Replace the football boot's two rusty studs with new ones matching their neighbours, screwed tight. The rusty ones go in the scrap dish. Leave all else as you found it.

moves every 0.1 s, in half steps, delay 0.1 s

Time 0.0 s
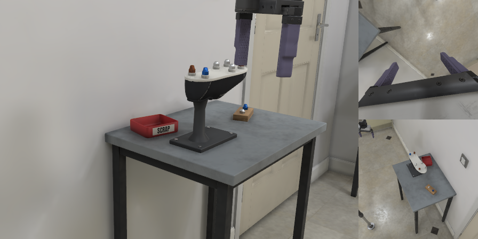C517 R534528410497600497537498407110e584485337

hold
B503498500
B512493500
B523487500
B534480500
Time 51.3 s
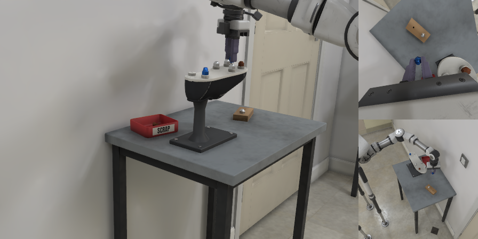C517 R545550588500600501553501415016e526492499

R449456418500476500500
R451464414500478500500
R451470412498478499500
R452476410498476499500
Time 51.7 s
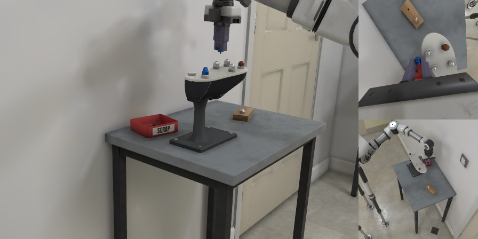C517 R534540571500600501567501426016e518485481

R452482408498476499500
R452490408498478499500
R453496407498478499500e488496407
R455502407498478499500e491502405
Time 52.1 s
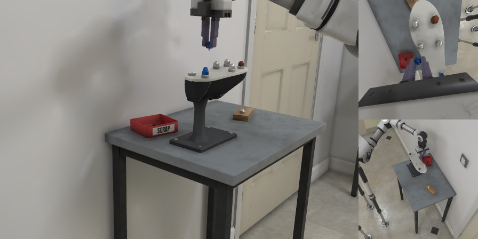C517 R524536551500600501579501439016e514480461

R456508410500478500500
R465516423500480500500
R473522438498484499500
R484524462498488499500
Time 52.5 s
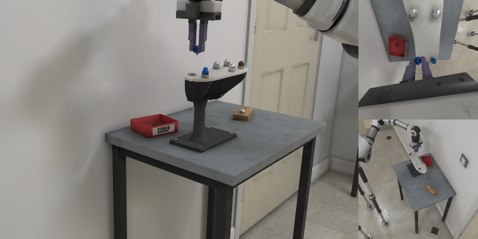C517 R515537531500600501588501453016e513481441

R493522483
R497514495500498500500
hold
hold
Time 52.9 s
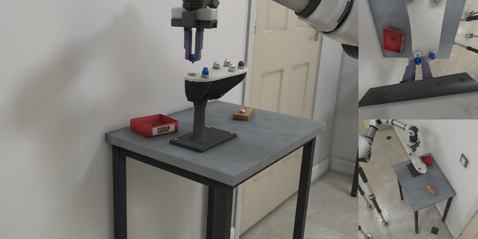C517 R513542526500600500591500458016e514482436

hold
R499514502
R499526502
R499530502
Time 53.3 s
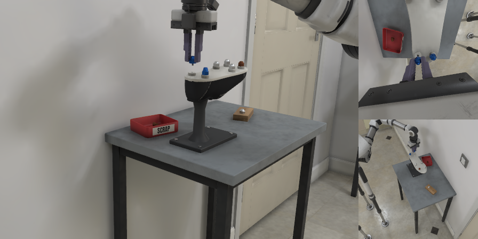C517 R513544526500600500591500458016e513482436

R500524500
R500518500
R500510500
R502506501
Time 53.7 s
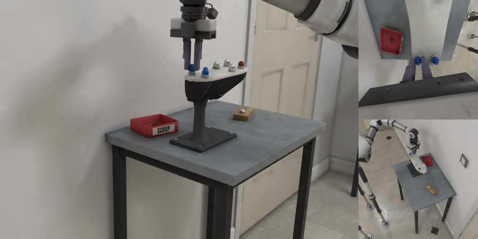C517 R512548526500600500591500458016e513484436

R502508501
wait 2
R502508501500522500500
R502508501500550500500
R502508501500576500500
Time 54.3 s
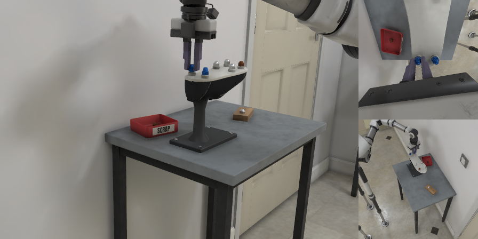C517 R512548526500600500588501452016e512485436

R502508501500594500500e489534501
R501508502500604500500e489538503
R501506502500606500500e490534505
R502506501500606500500
